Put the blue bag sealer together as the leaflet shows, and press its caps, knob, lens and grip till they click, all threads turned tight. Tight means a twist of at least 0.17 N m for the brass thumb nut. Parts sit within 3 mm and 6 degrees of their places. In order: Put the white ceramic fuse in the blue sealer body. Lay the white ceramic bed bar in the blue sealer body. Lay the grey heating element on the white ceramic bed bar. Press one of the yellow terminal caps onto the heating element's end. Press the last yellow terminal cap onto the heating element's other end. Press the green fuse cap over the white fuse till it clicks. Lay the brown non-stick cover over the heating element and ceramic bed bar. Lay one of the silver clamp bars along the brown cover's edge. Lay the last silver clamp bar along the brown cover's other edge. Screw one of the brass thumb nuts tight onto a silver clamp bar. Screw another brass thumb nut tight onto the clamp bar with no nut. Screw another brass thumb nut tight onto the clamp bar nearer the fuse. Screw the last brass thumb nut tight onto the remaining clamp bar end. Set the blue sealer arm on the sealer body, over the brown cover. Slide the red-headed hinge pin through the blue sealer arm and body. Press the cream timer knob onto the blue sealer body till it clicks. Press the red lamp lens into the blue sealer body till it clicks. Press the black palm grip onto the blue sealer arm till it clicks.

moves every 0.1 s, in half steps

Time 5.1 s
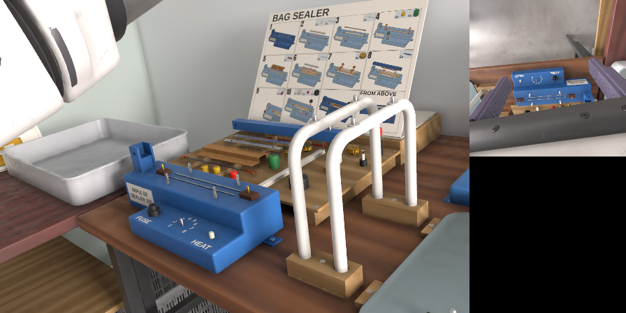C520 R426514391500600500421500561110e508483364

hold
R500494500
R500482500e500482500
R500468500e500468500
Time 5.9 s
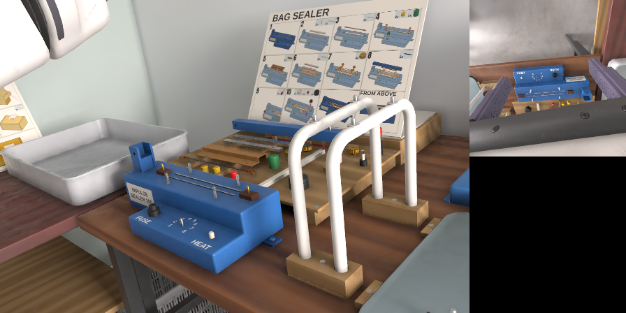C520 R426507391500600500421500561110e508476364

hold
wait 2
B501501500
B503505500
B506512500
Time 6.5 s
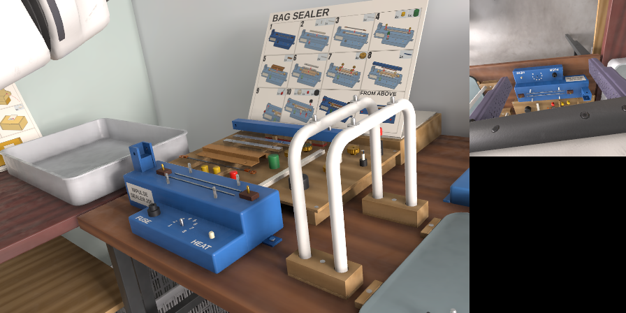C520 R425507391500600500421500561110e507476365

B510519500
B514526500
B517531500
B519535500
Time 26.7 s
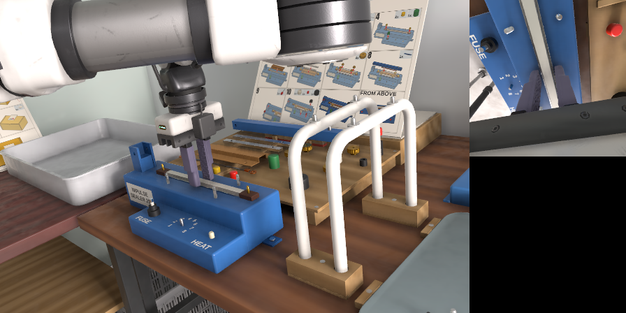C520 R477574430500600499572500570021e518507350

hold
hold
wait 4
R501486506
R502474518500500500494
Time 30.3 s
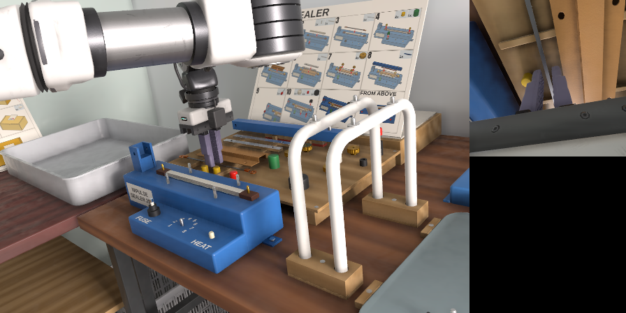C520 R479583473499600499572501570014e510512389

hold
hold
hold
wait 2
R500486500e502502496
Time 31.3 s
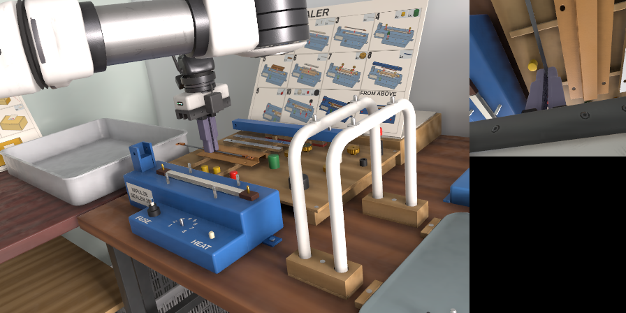C520 R478572469500600500572500570004e511507385

R495452416
R495474402
R492488396
R492498396
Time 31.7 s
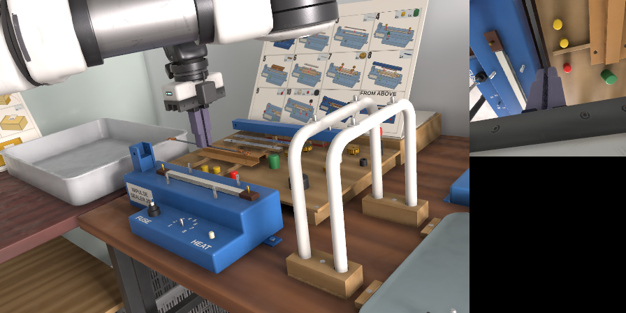C520 R478565450500600500572500570004e517503368

R495504400
R494510414
R494512432
R498516460e502514462
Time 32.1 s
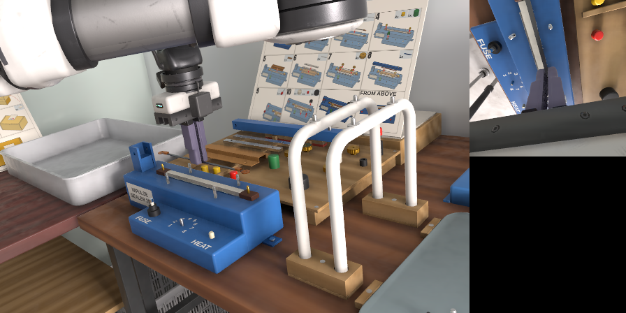C520 R477567432500600500571500570004e518503352

R500518484
R500512496
hold
R500500500
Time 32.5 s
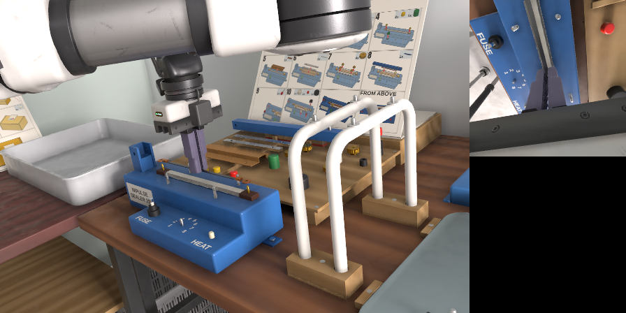C520 R476569430500600499572500570004e518505350

hold
hold
R500506500
R502512500
R502516500
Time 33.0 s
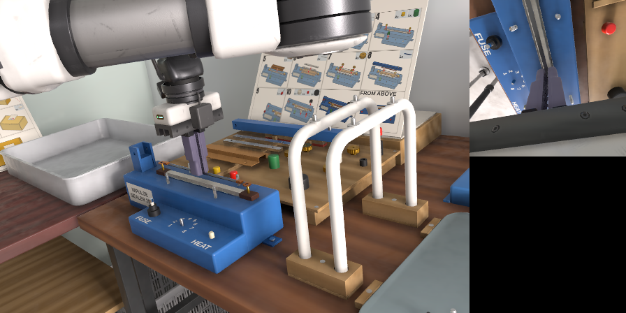C520 R477571430500600499572500570004e518505350

R500516500
R500514500
R500512500
hold
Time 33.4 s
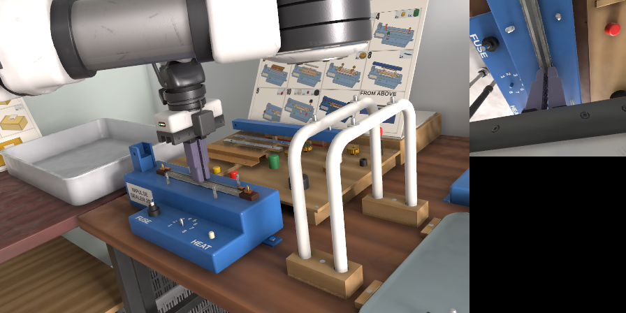C520 R477573430500600499572501570004e518507350

hold
R500500500
hold
R500500500500500500510
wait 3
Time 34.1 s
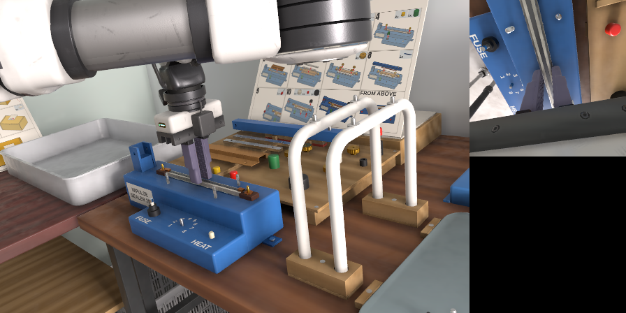C520 R477573430500600499572500570014e518507350

hold
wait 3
R500490504
R501478512500500500523
R504476538
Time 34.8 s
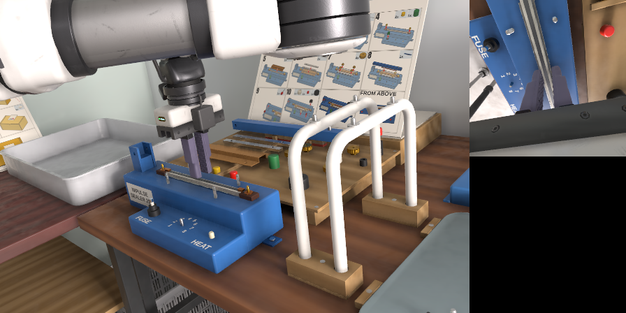C520 R477571431500600500572500570014e518506351

R506482568
R508492590
R509498596
R508506592
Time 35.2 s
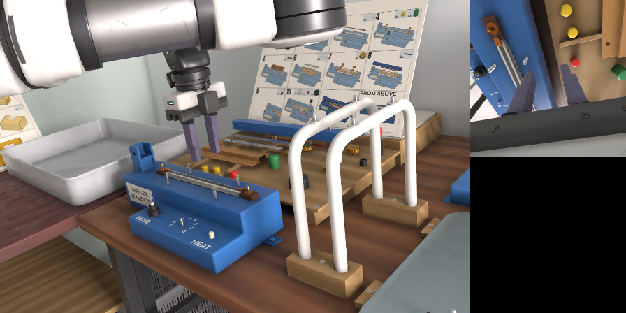C520 R478569450499600499572501570037e517505366

R510514585
R508524568
R505532546502502498500
R503530524
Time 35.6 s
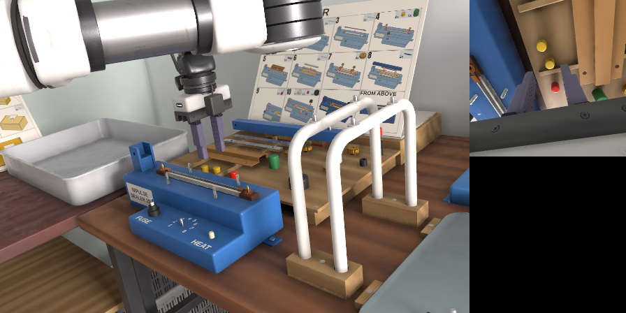C520 R480574462500600499572501569037e514507379

R501522508502500500500
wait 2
R500500500
hold
R500502500
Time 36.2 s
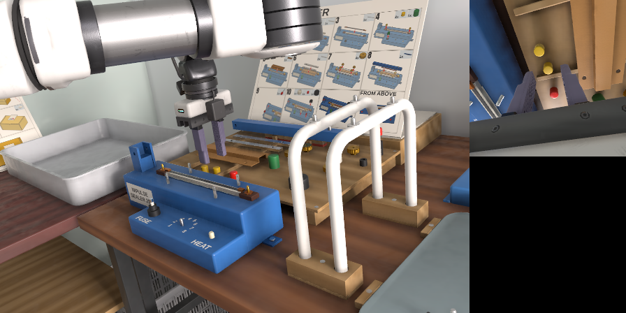C520 R480576463500600500572500570037e513509379

R500508500
R500518500500502500500
R500526500
R500530500
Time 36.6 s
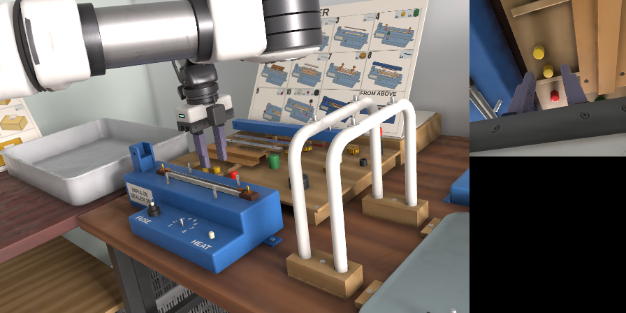C520 R480579463500600500573500569037e513510380

R502524500
R502516500
hold
hold
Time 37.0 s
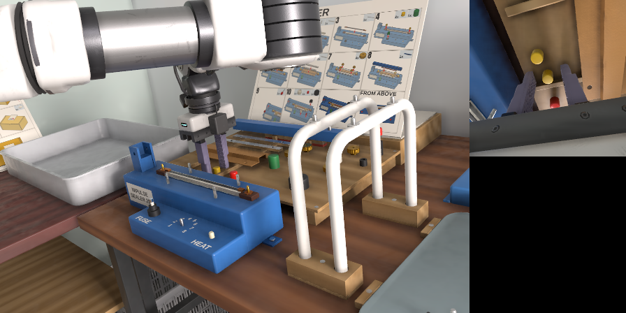C520 R480583463500600500573500569037e513512380

hold
R500500500500500500463
hold
hold
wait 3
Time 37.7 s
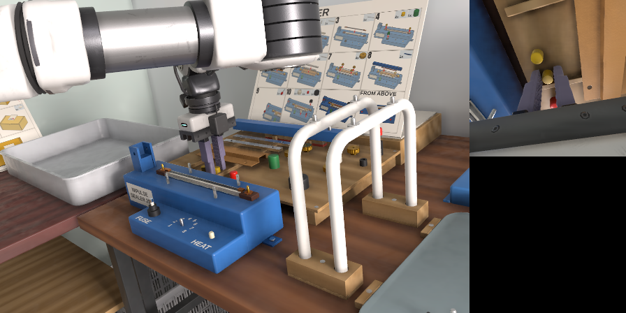C520 R480583463500600500573500569014e513512380

hold
hold
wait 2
R500486500e500500500
R500468498
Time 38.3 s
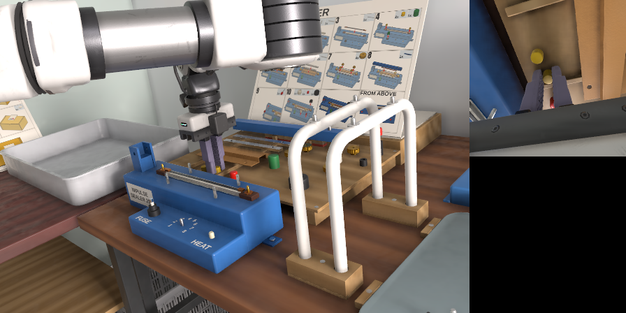C520 R480582463500600500572500569014e513512380

R504440485
R508424467
R518428442
R523446419
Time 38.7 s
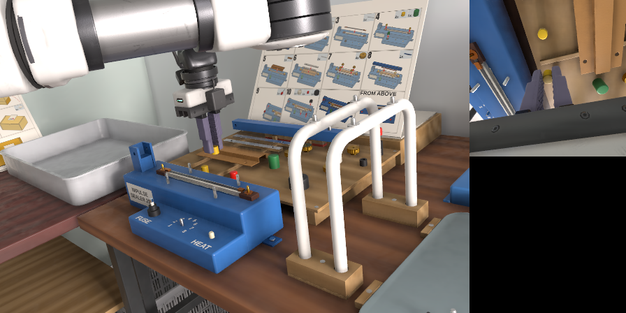C520 R482569456500600500572500569014e516505372

R529466404
R531482400498502500500e512492392
R531494398e506500389
R531500396e498504390
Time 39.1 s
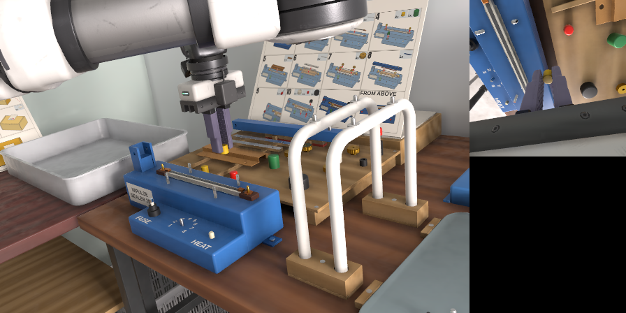C520 R488564435500600500573500568014e518502350

R533502398
R529506402
R527508416
R521510433
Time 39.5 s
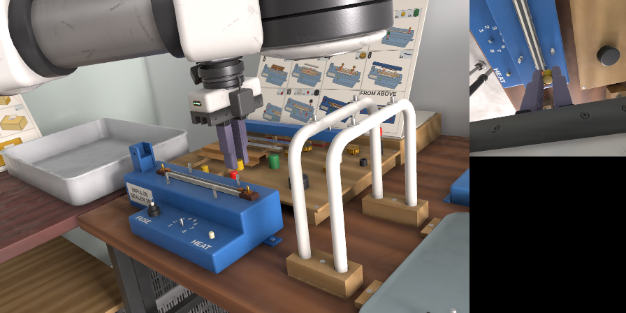C520 R495565415500600500573500568014e515503327

R514514460
R506516483
R502512496
hold
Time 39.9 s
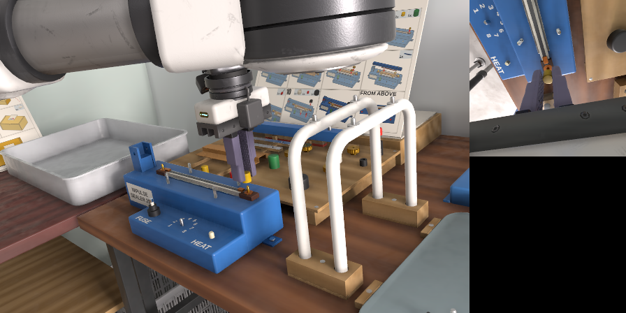C520 R496567410500600499573500568014e514503322

hold
hold
R500506500
R500510500
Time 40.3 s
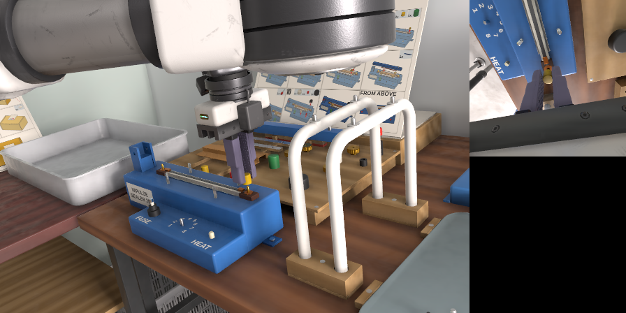C520 R496568410500600499573500568014e514504322

R500512500
R500510500
R500506500
hold
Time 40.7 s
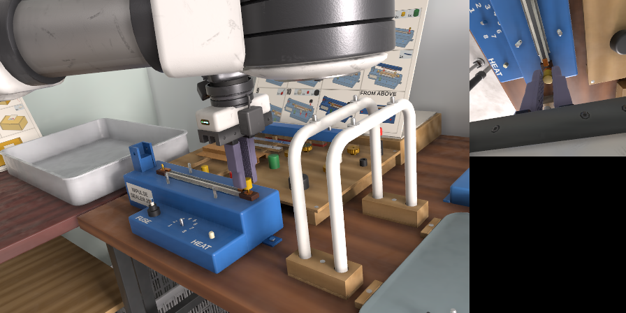C520 R496570410500600499573500568014e514505322

hold
R500506500
R500512500
R500514500
R500514500
